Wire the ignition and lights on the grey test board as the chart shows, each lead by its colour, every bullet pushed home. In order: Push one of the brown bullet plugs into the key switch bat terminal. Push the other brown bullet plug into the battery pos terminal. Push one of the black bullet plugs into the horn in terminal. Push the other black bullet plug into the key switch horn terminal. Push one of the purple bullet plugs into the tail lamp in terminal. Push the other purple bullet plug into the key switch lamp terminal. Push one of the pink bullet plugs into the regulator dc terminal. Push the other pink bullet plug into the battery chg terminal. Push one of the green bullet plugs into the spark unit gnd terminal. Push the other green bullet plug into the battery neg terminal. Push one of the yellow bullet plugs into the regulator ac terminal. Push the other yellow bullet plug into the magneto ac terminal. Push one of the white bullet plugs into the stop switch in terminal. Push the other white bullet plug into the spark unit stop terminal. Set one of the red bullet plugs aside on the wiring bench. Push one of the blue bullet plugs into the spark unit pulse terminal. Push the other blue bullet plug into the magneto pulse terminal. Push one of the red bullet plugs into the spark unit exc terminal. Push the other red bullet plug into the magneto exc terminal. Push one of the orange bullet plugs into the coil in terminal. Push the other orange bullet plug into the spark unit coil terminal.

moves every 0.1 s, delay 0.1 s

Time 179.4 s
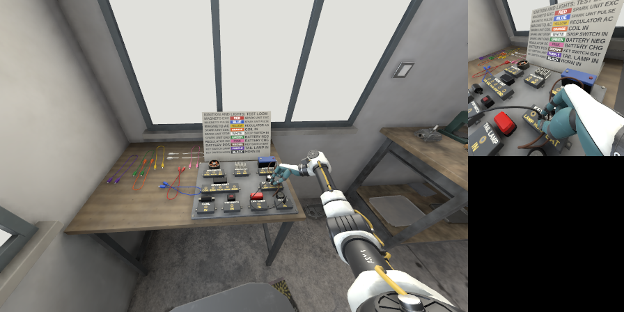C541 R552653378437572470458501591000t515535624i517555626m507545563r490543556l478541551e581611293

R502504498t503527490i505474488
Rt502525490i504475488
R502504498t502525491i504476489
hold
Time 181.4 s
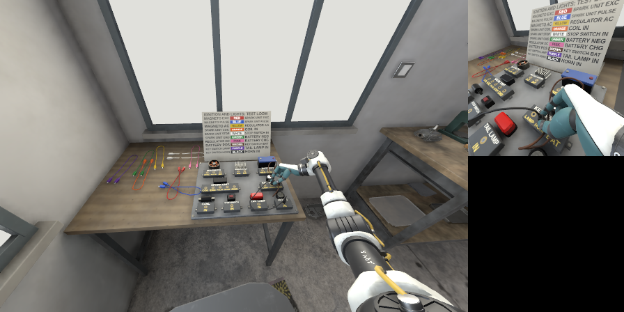C541 R552653378438572470458502591001t515534625i517555626m507545563r490543556l478541551e581611292

hold
R502502499t502519493i502481492m500500501r499500501l500500501
R503504499t501509497i500493496m500499506r500500503
Rt501498499i499505499m500499508r500498508l500499505
Rt501496500i499508500m500499509r500498505l501498507
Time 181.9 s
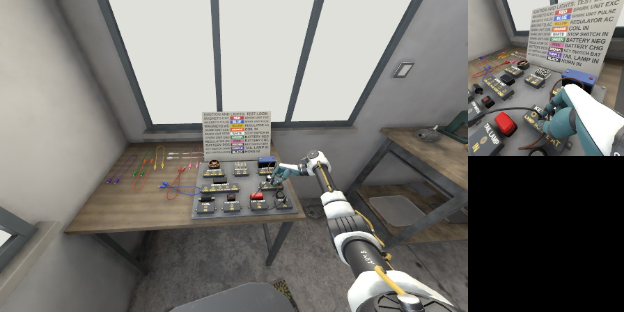C541 R552653378437572470458501591001t514534625i516556626m507544565r490542557l478542552e581611292

Rt500496500i499508500r500499503
Rt499496500r500500502l501499503
Ri500502500
Rr500500502l500500501
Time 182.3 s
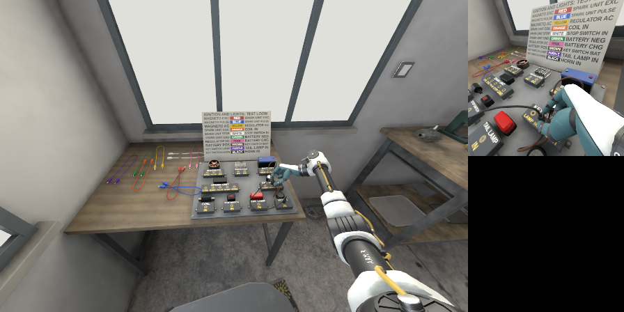C541 R552653378438572470458502591008t516530624i515563625m507543574r490541563l479539559e581611292

Rr500500502
R501500499
R501497499t500505499i500495499
R500494499t500511498i501489497m500500497r500500497l500500497
R499491499t501516496i502485495l501500497
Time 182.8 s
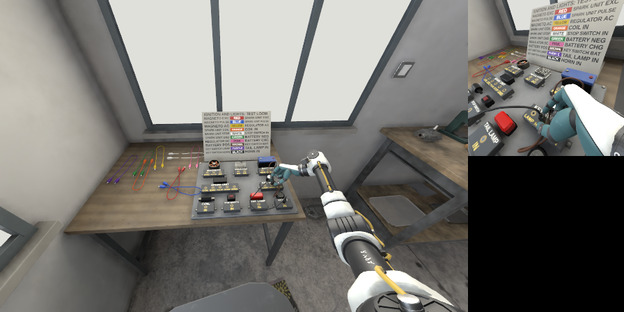C541 R552653378438572470458502591008t515530624i515562625m507543574r490541566l479539560e581611292

R499489499t501511497i502491497m500500497r500500497
R500491499t501502500i500499500m500500497r500500497l501501498
R501497499t500497501i499503501m500500497l500500498
Rr500501499l500500499
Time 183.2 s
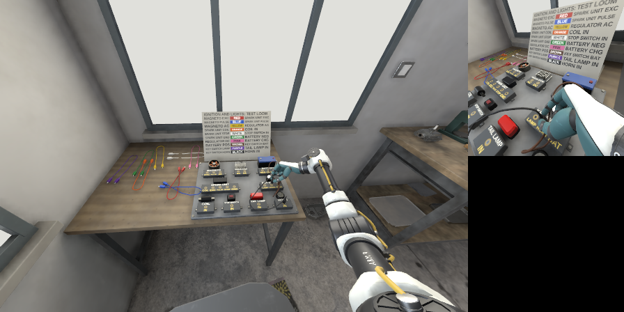C541 R551649378438572470458501591001t515535623i516558624m507544570r490540562l479540556e582611291

Rt500499500m500500501r500500501l500500501
R501501499m500500503r500500502l500500502
Rr500500503
Rt500502500i500498500m499500502l500500502
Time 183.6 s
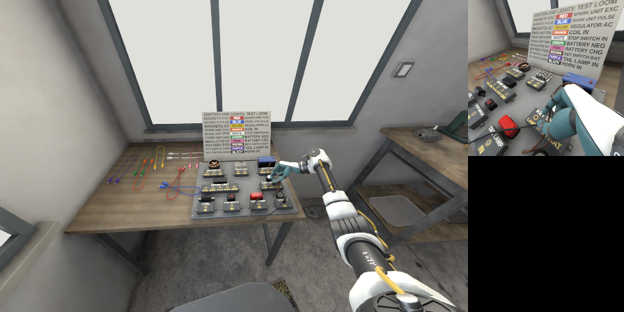C541 R551649378438572470458502591004t515533624i516560625m507544570r490541562l479540556e582611291

Rt502516495i503484495r499500500l500500501
R501503500t504532485i506469484m500500498r500500498l500500498
Rt506542473i509461472m500500497r500500497
R501504499t506536476i508466475m500500497r500500497
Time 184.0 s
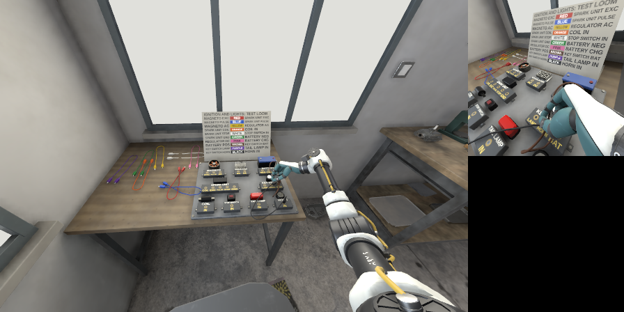C541 R551649378438572470458502591000t516542622i517551623m506544571r490541563l478540557e582611291

R502503499t506534478i507467476m500500497r500500497l501501498
R502504498t508532481i507469478m500500497l501501498
R502505499t508529484i506471481m500500497r500501497l501501498
R501506498t504496503i499505502m500500507r500500507l500499505
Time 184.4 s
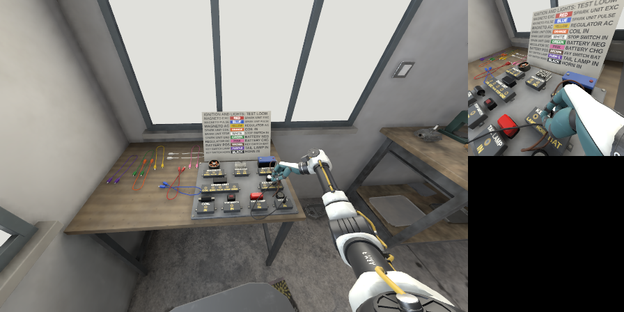C541 R552650378438572470458502591000t511545620i518550622m506544567r490541559l479540554e582611291

Rt505509498i501492497m500500506r500500505l500499504
Rt502494503i498505503m500500507r500499506l500499505
Rt502505499i500497499m500500501r500500501l500500501
Rt502509497i501492497m500500499r500500499l500500499
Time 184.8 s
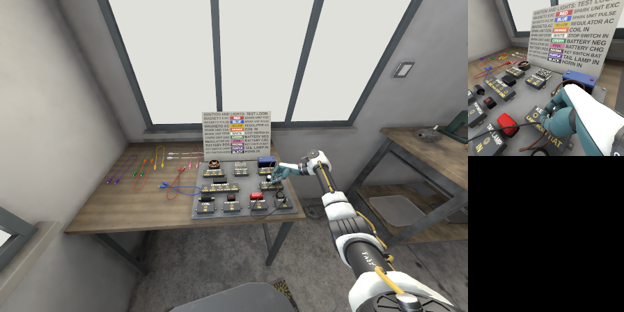C541 R551651377438572470458502591000t514542623i517553624m506544573r490540564l479539558e581612291

Rt502505498i501496498m500500499r500500499l500500499
Rt501495500i500505500m500500501r500500501l500500501
Rt500488501i498510501m500500502r500500502
Rt500488501
Rt500492501i499506501
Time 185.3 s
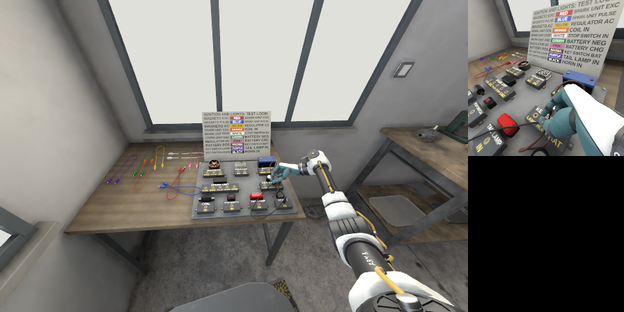C541 R551651377438572470458502591000t515538623i516558624m506544574r490540565l478539559e581612291

hold
hold
hold
R501499499
R501496499
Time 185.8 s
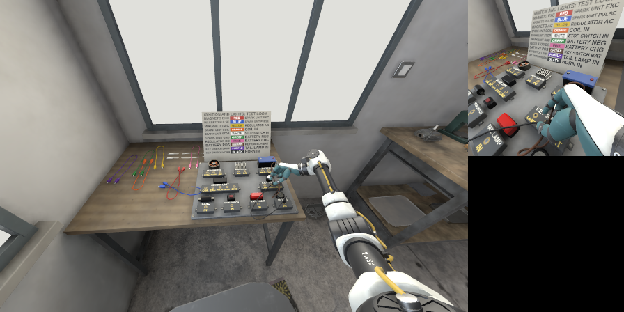C541 R551651377438572470458502591009t515530624i515563625m506544574r490540566l478539559e581612291

R502491499
R502485499
R501478500
R500473500501500499500
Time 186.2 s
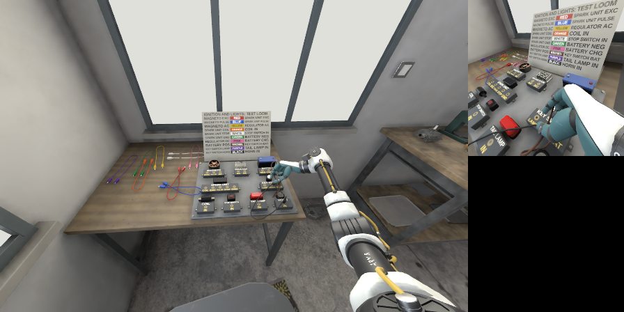C541 R551646377438572470458502591009t515530624i515563625m506544574r490540566l478539559e583611290

R499472500503499495500
R498473500506497490500
R496478500509495484500
R493482500512494478500
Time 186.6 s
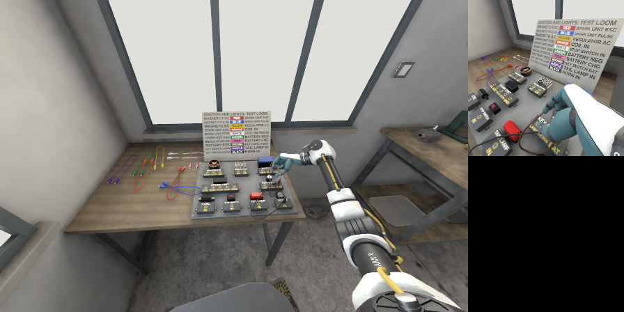C541 R551636378445579473456501590009t515530624i515563625m506544574r490540566l478539559e585610290

R492489498516493473500
R492493497519492469500
R493497495521491467500
R494499494521491468500
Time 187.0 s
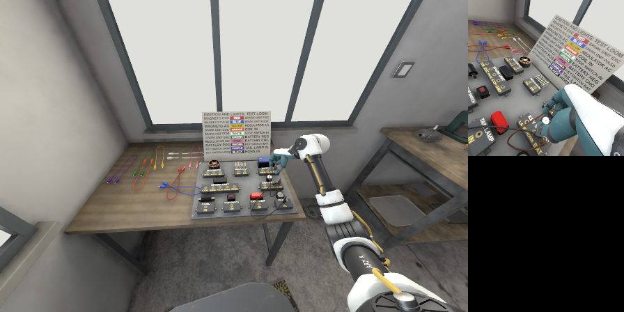C541 R549632378482598489448500585009t515530624i515563625m506544574r490540566l478539559e580614289

R496501493522491470500
R497502492522492471500
R499502493519494475500
R500503494516495480500
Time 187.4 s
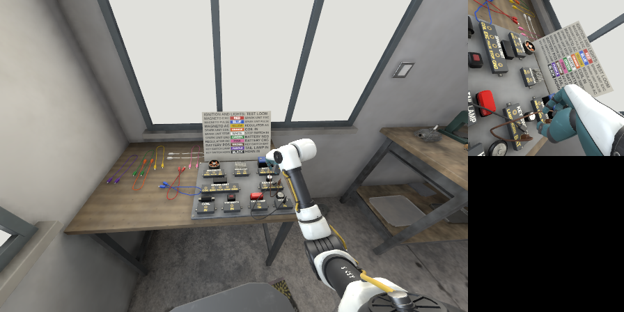C541 R548631377522596518438499579009t515530624i515563625m506544574r490540566l478539559e566625284

R502503495511496486500
R503503496507497491500
R503502498504499495500
hold
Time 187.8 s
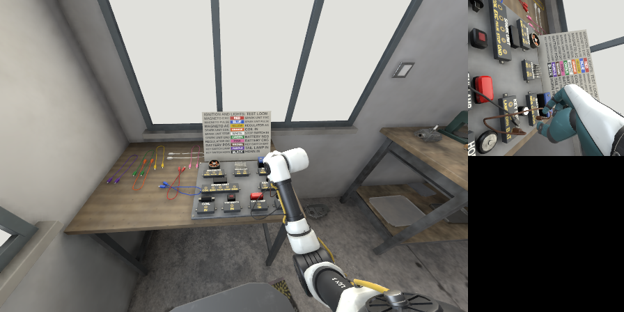C541 R548632376537587532434500575009t515530624i515563625m506544574r490540566l478539559e558631277

R502501499500500500500
hold
hold
R504505501500501501500
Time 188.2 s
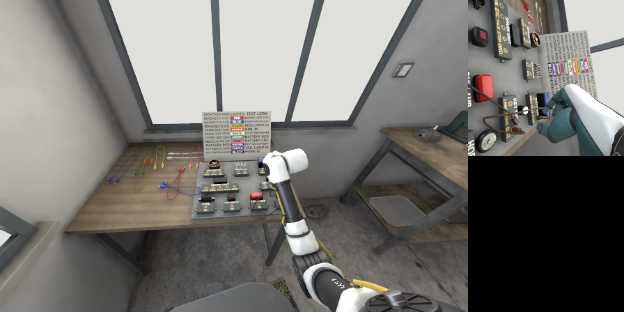C541 R548632376538587533434501575009t515530624i515563625m506544574r490540566l478539559e557631277

R506511502499502501500
R509521503499503502500
R511528504498504503500
R512531504498504503500
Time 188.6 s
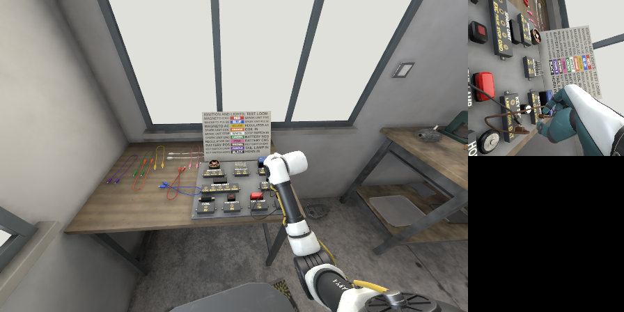C541 R550637377538588530436500577009t515530624i515563625m506544574r490540566l478539559e559632276

R510530504499503502500
R506528502500502501500
R503525500
R502521499
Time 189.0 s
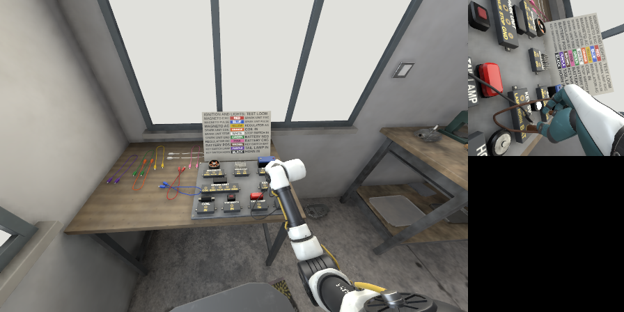C541 R553648378536589527440500580009t515530624i515563625m506544574r490540566l478539559e560632273

R502518499500500500500
R502515499
R501512500
R501509500
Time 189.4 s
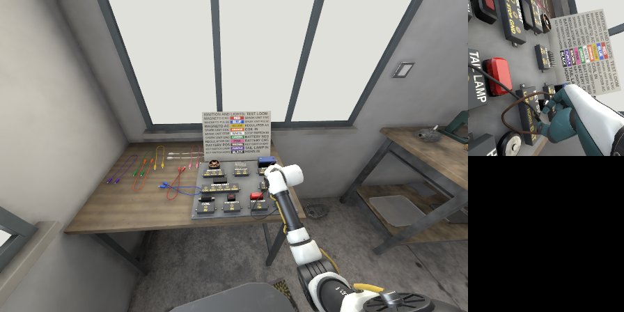C541 R553654378537589527440500580009t515530624i515563625m506544574r490540566l478539559e560634271

R501506499
R502503499
hold
hold
Rt499504500i500496500
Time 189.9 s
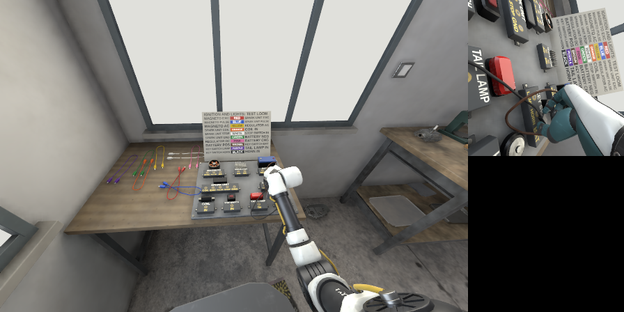C541 R553656378537589527440500580009t515530624i515563625m506544574r490540566l478539559e559634271

hold
Rt500504500i501495500
Rt501504500i501495500
Rt500504500i500495500
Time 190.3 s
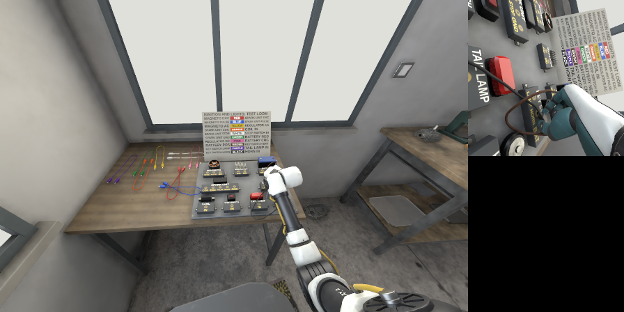C541 R553656378537589527440500580003t515534624i516560626m506544574r490540566l478539559e559634271

Rt500499500i500498499
Rt500506498i501491497m500500499r500500499
Rt501513496i502486495m500500497r500500497l501500498
Rt501514496i502486496
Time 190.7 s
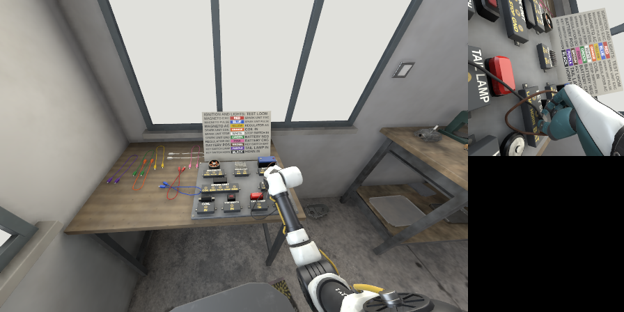C541 R553656378537589527440500580001t515534624i516557625m506544574r490540565l478539559e559634271

Rt501509498i501491498m500500497r500500497l501500497
Rt501510497i502490496m500500497r500500497
Rt501512497i502488496m500500497l500500498
Rt502514496i503486495m500500497r500500497l500500498
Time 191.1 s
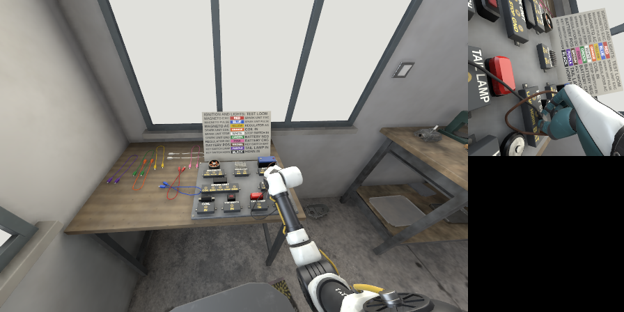C541 R553656378537589527440500580001t514535624i516557626m506544570r491540561l479540556e559634271

Rt502512496i502488496m500500497l500500498
Rt502514496i502486495m500500497r500501497l500501498
Rt502518494i502482493m500500497l500501498
R502500499t503526489i505474488
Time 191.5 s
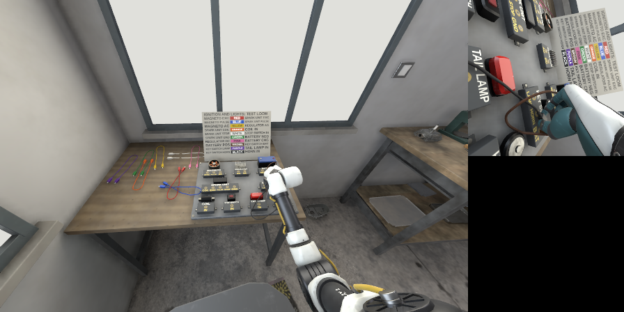C541 R553656378537589527440500580000t515535625i516557626m506544566r491541558l479540553e559634271

R502497499t503528488i505473487m500501498r499501499l500501498
R502492499t503524490i505476489m500501498r499501499
R501485500t502516494i503483493
R501478500t502513496i502486495r500501499
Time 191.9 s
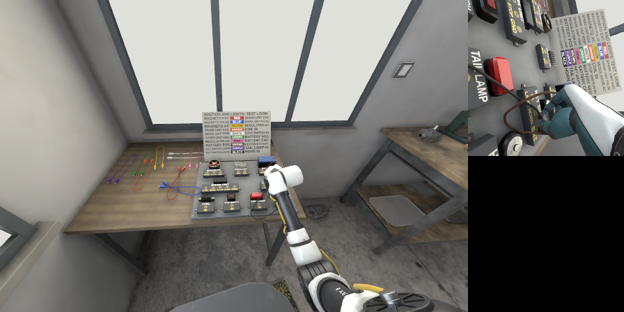C541 R553654378537589527440500580000t514536624i516556626m507545563r490542557l478541551e560634271

R501473500
R502473499r500501499
R502475499
R502480499
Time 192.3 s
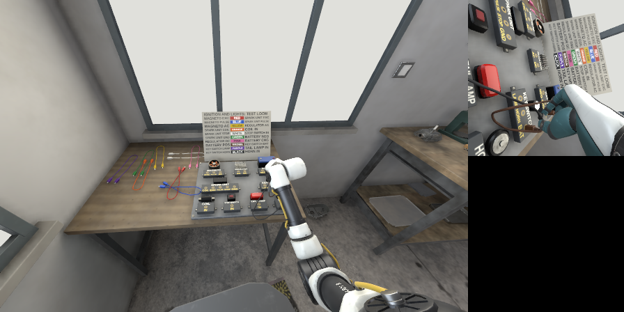C541 R553644378537589527440500580001t514535625i516556626m507545563r490543556l478541551e561632274

R502487499
R502494499
hold
hold
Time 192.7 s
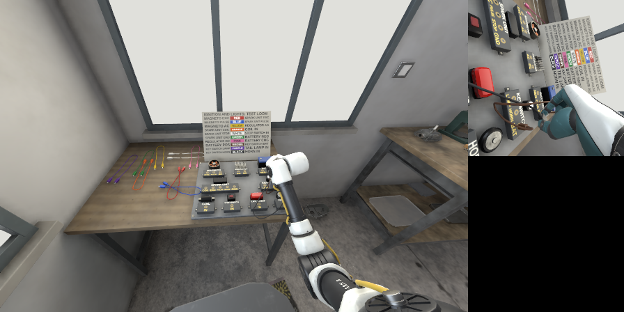C541 R553639378537589527440500580001t514535625i516556626m507545563r490543556l478541551e561631276

hold
R502500500499500502500
R502498500497501504500
R503495501493502508500
R504494501490503513500
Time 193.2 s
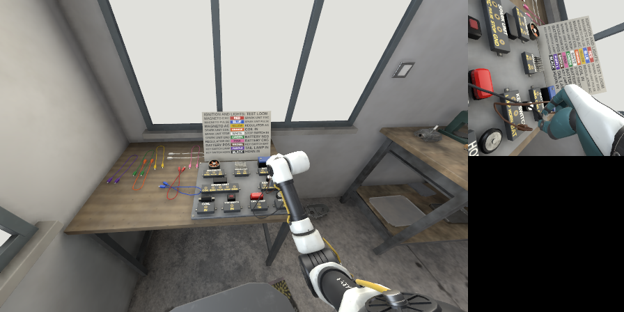C541 R553638378535590526440500580001t514535625i516556626m507545563r490543556l478541551e562630277

R505492502486505520500
R505492501482506526500
R505492501480507530500t503515495i503485494
R505494501479507533500t502518494i503482493
